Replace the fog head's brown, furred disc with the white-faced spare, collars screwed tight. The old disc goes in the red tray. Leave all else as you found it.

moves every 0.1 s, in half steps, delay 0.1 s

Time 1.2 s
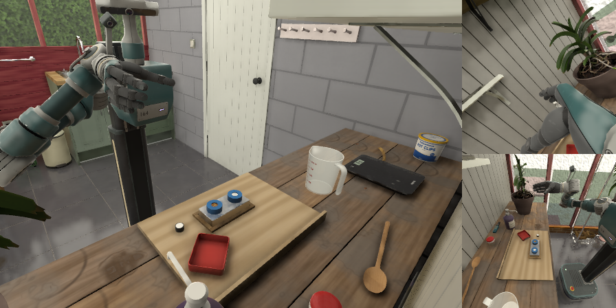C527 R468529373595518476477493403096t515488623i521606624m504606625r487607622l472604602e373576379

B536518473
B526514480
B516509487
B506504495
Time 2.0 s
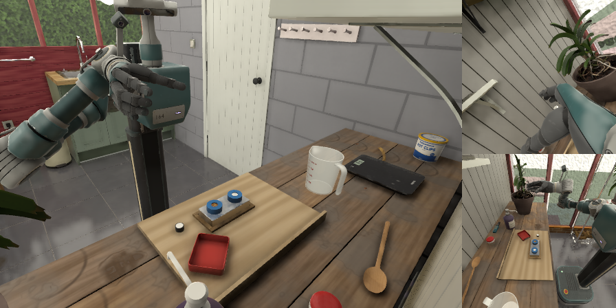C527 R473529364593518469470493405096t515488623i521606624m504606625r487607622l472604602e380576378

Ri502500500m501500500r500462496l502480507
Rm502500500r502437471l505448498
Rm502500500r502447450l507438471
Ri501500500r502474452l505459452
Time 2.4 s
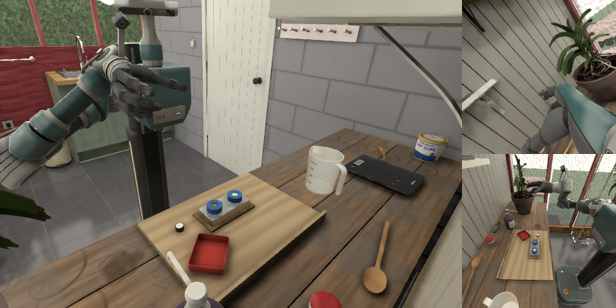C527 R474529364593518469470493405096t515488623i523606624m506606625r489544594l477552600e381576377

Rr501496473l502486462
Rl500500483
hold
Rr500500499l500501498
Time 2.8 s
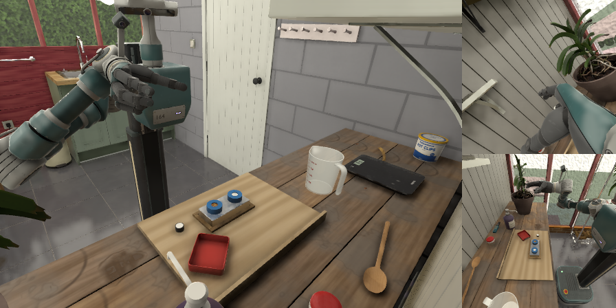C527 R474529363593518469470493405096t515488623i524605624m506606625r490540567l478538561e381576377

R504496505497498499500r500500499l501501499
R512492508495496498500l501501499
R522490511491492499500e496496500
R530486514487488499500e494492500
R536484518483486496500e496492500
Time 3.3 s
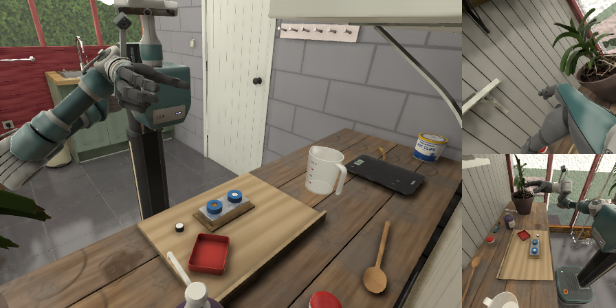C527 R477528364594516471473490404096t515488623i524605624m506606625r490540566l479539560e381576377

R542482524479484496500e499492498
R547480530475480497500e497492497
R553482539472474496500e497490499
R556486546469472498500e495490498
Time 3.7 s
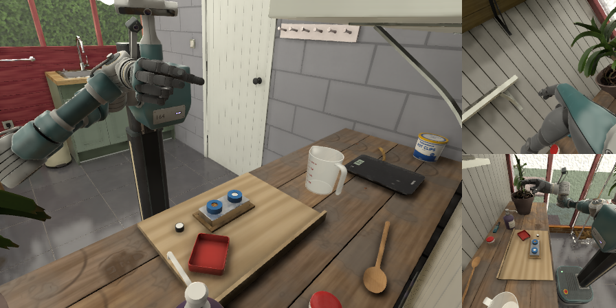C527 R486524369598511481484476404096t515488623i524605624m506606625r490540566l479539560e382574376

R559490553464470497500e499488498
R559496564462466498500e504488498
R558506573461462501500e501486497
R555518581458460504500e498484496
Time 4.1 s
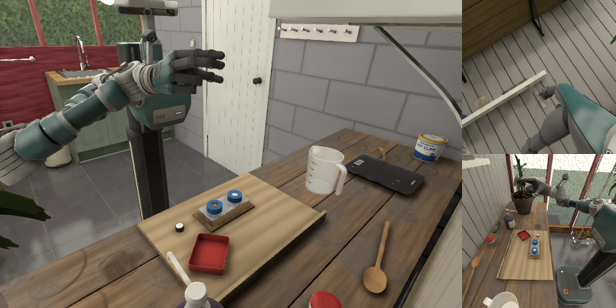C527 R498522380600508501504452412096t515488623i524605624m506606625r490540566l479539560e384572375

R550530590455456506500e498484496
R542544595455454506500e501484497
R532562597456452509500e499484498
R520578600455448512500e499482498
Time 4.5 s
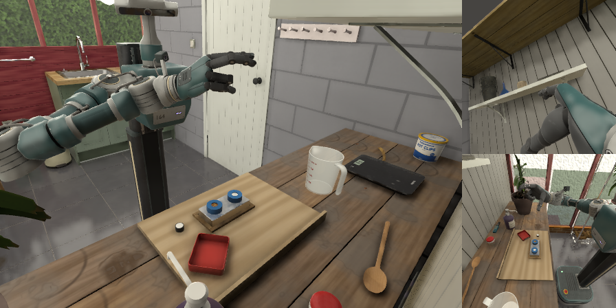C527 R509528399595516528530428437096t515488623i524605624m506606625r490540566l479539560e385569374

R508590596454448515500
R498594583455448517500
R493582561452452515500
R495568535450456514500e517468493
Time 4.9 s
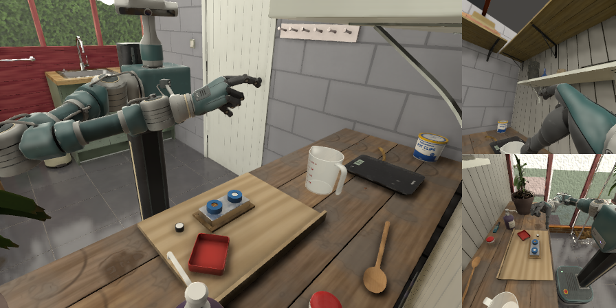C527 R511548420577539551554419480096t515488623i524605624m506606625r490540566l479539560e386565373

R496564510449460517500
R494570492449466523500
R488570477450470525500
R483570464451476529500e516472496
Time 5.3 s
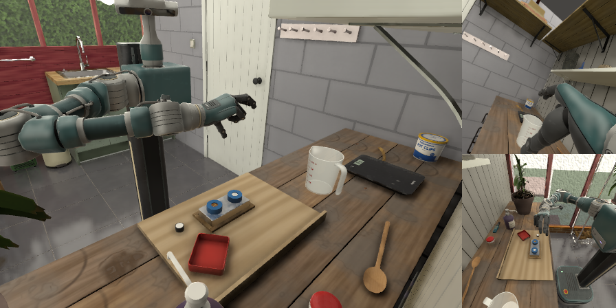C527 R509564423554567551564428527096t515488623i524605624m506606625r490540566l479539560e390557372

R478568453455482532500
R474562443457486533500
R472550438460488534500
R470540439464492532500
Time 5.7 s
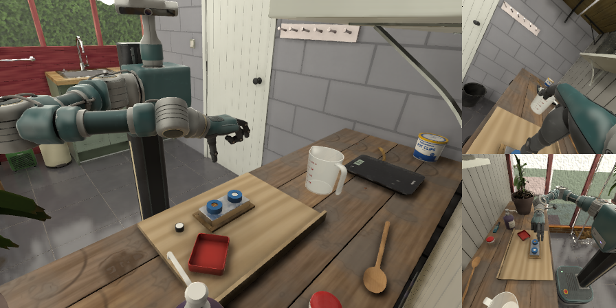C527 R504580411530590530571457556096t515488623i524605624m506606625r490540566l479539560e394550371

R472532442468496528500
R474524448474498526500e504486500
R477516455479500522500
R482510466483500516500
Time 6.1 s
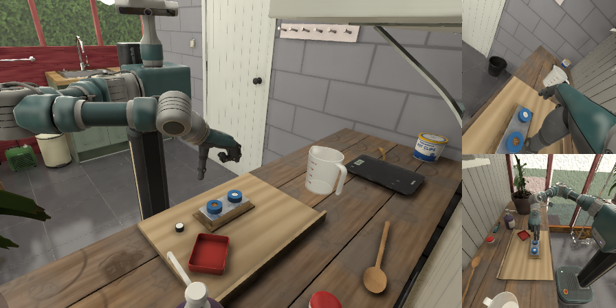C527 R497588397509599509575488565096t515488623i524605624m506606625r490540566l479539560e396544371

R487506479489500511500
R494502492493500505500
hold
hold
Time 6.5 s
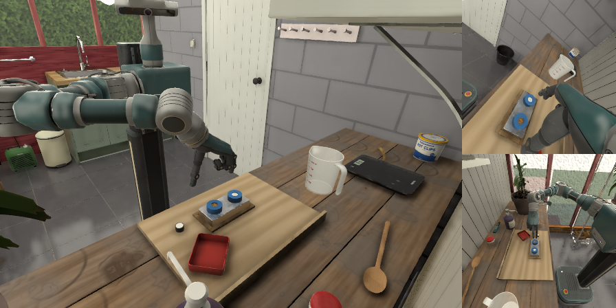C527 R494589391500600500575500566096t515488623i524605624m506606625r490540566l479539560e397543372

hold
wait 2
R500498506
R501498508
hold
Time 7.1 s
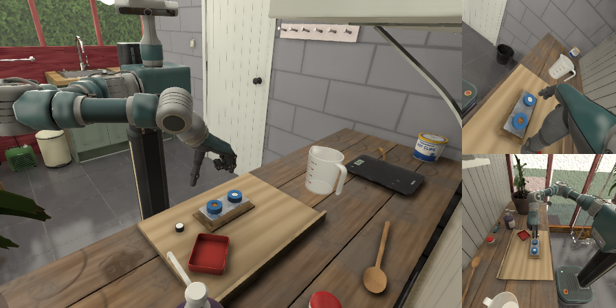C527 R494589391500600500575500566096t515488623i524605624m506606625r490540566l479539560e397542372

hold
R501502502500502500500i500498501
R503518503500508500500t500506501i500491501m500494500
R504536505501514502500t500511501i500486501m500488500
R506554504501520502500t500511501i500488500m500488500
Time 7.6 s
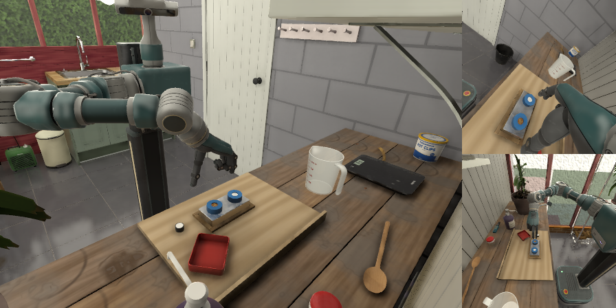C527 R495592392500600500578500563094t515491624i524599626m506603625r490540566l479539560e397543371

R510564504500526500500t500512500i500490500m500488500
R509562505498524501500t500512500i500490500m500488500
R507548506498520501500t500512500i500496500m500489500
R504526505499512498500t500506500i500496500m500495500
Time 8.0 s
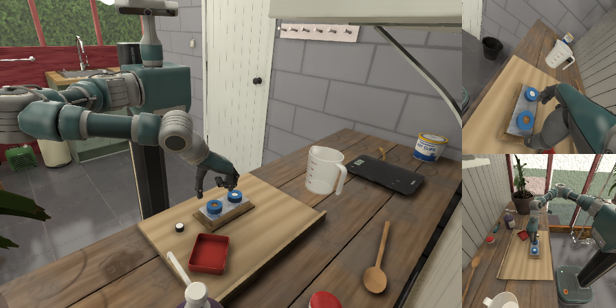C527 R496603392499600501586500550067t515505624i524586626m506589625r490540566l479539560e397546371

Rt500501500i500500499m501500500
Rt500507500i500495500m500497500r500500499l500500499
Rt500501500i500498500m500498500r500500499
Rt500506499i500496500m500496499
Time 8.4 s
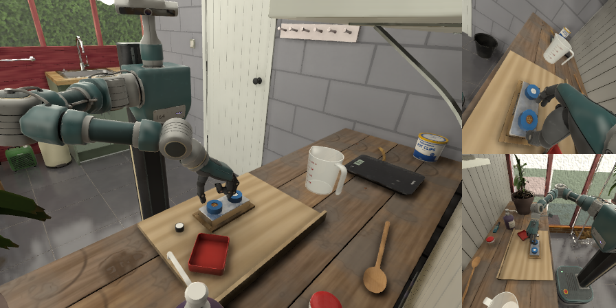C527 R497607392500600500589500546056t515511624i524583625m507583625r490540566l479539560e396547371

Rt500498500i500501500m500499500r500500501
Ri500501500r500500501
R501500502m500501500
Rm500501500
hold
R501498502
hold
R500508504
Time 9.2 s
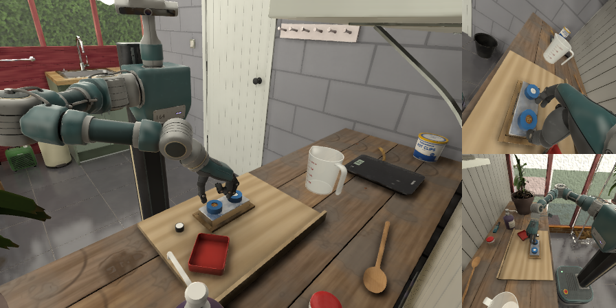C527 R497607392500600500589500546054t515512624i524581625m506581625r490540566l479539559e396547371

R500526504
R500538504
R500536504
R500526504t500505500i500495500m500495500
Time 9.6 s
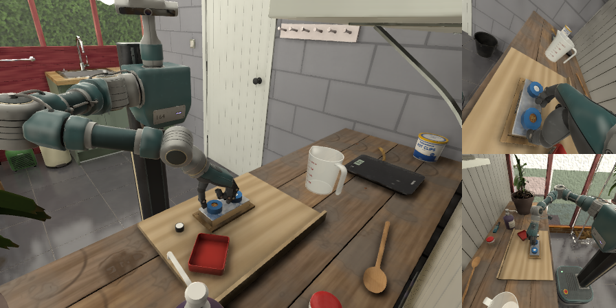C527 R497612392500600501589500546054t515512624i524581625m506581625r490540566l479539559e397549371

R499512503
Rt500505500i500495500m500495500
Rt500499500i500495500m500495500
Ri500495500m500495500
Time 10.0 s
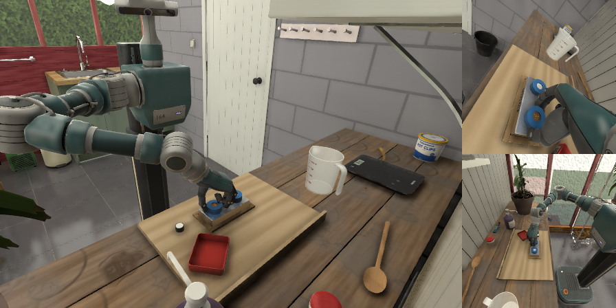C527 R497615392500600500589500546045t515515625i524576625m506576625r490540566l479539559e397550371

R502500504i500495500m500495500
Ri500495500m500495500
Ri500495500m500495500
R499498503500494500500i500501500m500495500
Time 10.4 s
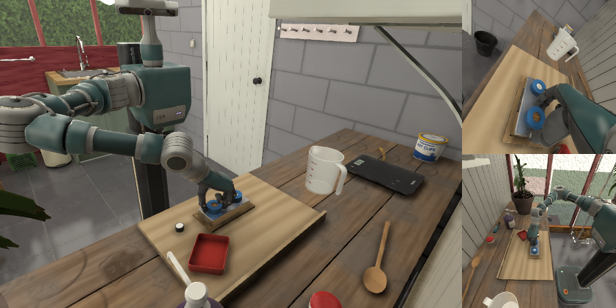C527 R497615392500600500589500546042t515513625i524571626m506570625r490540566l479539559e397550371

R497500503500464500500t500509499i500496499m500497499r500500499
R497500503500430500500t501522496i499490497m500492496r500500497l500500498
R498500505500406500500t501526495i498487497m500489496
R498498505500394500500t501526494i498486496m500488495r500500497l501500497
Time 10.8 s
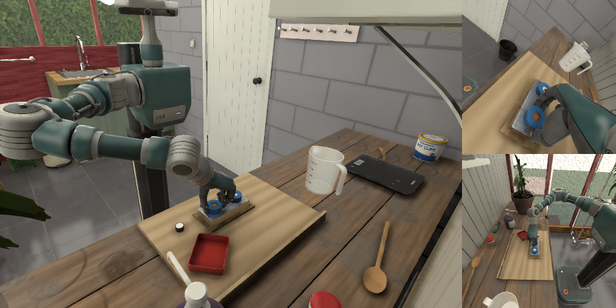C527 R497615392500600500568500573038t515516624i524571625m506569625r490540564l479539558e401553370

R498498505500388500500t502527494i498485496m499487495r500500497
R497498503502388499500t502529493i498484496m499486495r500500497l501501498
R497498503502388499500t502532491i498482495m500485494r500500497l500500498
R496498502500386500500t502533491m500484494r500500497l500500498
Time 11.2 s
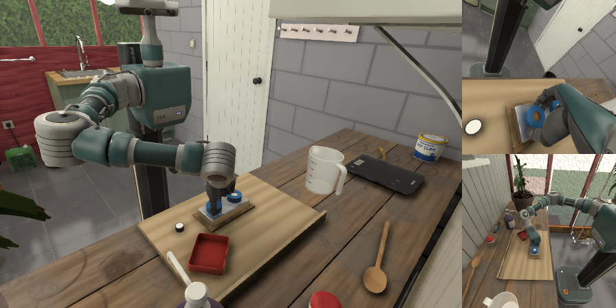C527 R496615393500600501493499600037t516517624i524570625m505569625r490540561l479540555e419557371

R496496500498386501500t502532491l500500498e586486525
R497496499498388501500r500501497l500501498
R497498499500388500500
R497496497500388500500
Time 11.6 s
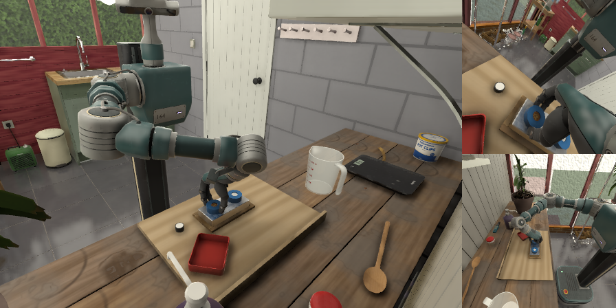C527 R496615393500600500422500562037t515518624i525570625m506569625r490540558l479540553e437556376

R498496496500388500500m500484493r499501499l500501499
R498498496500388500500e533410523
R499498498500388500500
R501496497500390500500r500502499
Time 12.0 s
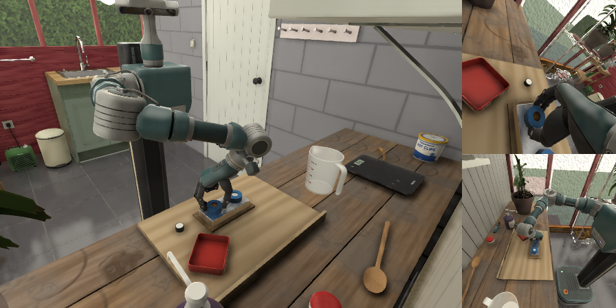C527 R495615392500600500401500483037t514517624i525570625m506569625r490541557l478542552e445547380

R503498497502390499500e484466498
R503498497501388497500
R504498498499388498500
R504498500500388500500
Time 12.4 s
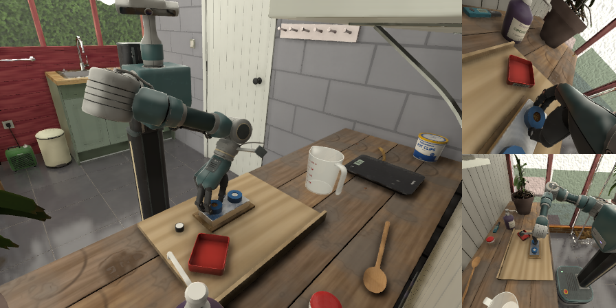C527 R495615392500600500446501416037t513517624i525570625m506569625r490543556l478542551e442537380

R504498500500388500500t505533491i497483495
R504498500502388499500
R503498503502390499500e405484479
R504498505502390499500
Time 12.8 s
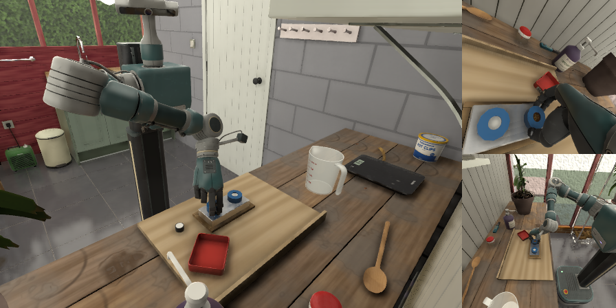C527 R496615391500600500525501403037t514517624i524570625m506568625r490543556l478542551e428532376

R504498505502388499500
R502500506502388499500t504532491m500486494e402496493
R500500506501400497500t502516497i499492498m500493498
R500500506502420499500t499500500i500499500m500500501
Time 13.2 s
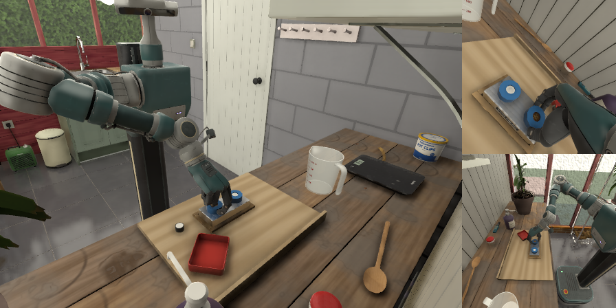C527 R496615391499600500588501452037t516517624i524570625m506568625r490543556l478542551e408531373

R499500507502434499500t499499500i500501500m500501500e493462514
R500500504502444499500t499498500i500501500m500501500
R499498503500466500500t499498500i500502500m500502500
R501498502t499497500i500502500m500503500
